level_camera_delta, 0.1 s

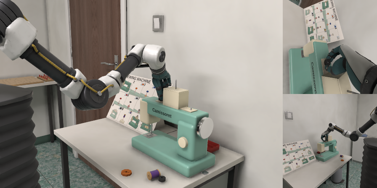R 91 301 1152, 24 97 -2, 7 0 100, 19, tips 15 29 124, 24 64 125, 6 63 125, -10 41 58, -21 41 53. Base. Camera 559, 0 24 97, 100 -1 0

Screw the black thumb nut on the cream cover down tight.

R500500500500507500485t502526490i498486496m499487494r500501498l500500499 B500500500
